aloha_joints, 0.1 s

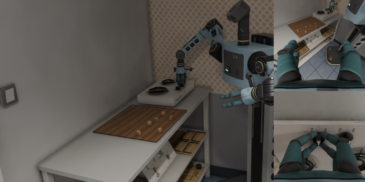R joints 40 131 -81 114 110 -51 -69, 187 -577 94, 0 0 -100, 68 73 0, 8, tips 19 -14 130, 19 11 130, -19 10 130, -19 -14 130. L joints 0 68 31 82 -46 115 -165, 360 420 304, 5 -90 -43, -100 -5 -2, 112, tips 19 66 131, 19 -66 131, -19 -66 131, -19 66 131. Torso joints 684. Base. Camera 1090 1534 775, -24 -92 -30, -96 28 -9
[-0.004, 1.189, 0.543, 1.425, -0.808, 2.015, -2.873, 1.00, 0.019, 0.066, 0.131, 0.019, -0.066, 0.131, -0.019, -0.066, 0.131, -0.019, 0.066, 0.131, 0.706, 2.294, -1.410, 1.989, 1.924, -0.891, -1.201, 0.07, 0.019, -0.014, 0.130, 0.019, 0.011, 0.130, -0.019, 0.010, 0.130, -0.019, -0.014, 0.130, 0.684, 0.000, 0.000, 0.000]

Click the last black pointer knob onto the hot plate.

[-0.005, 1.188, 0.543, 1.424, -0.809, 2.015, -2.875, 1.00, 0.019, 0.066, 0.131, 0.019, -0.066, 0.131, -0.019, -0.066, 0.131, -0.019, 0.066, 0.131, 0.706, 2.296, -1.409, 1.991, 1.926, -0.894, -1.201, 0.11, 0.019, -0.017, 0.130, 0.019, 0.014, 0.130, -0.019, 0.013, 0.130, -0.019, -0.017, 0.130, 0.684, 0.000, 0.000, 0.000]
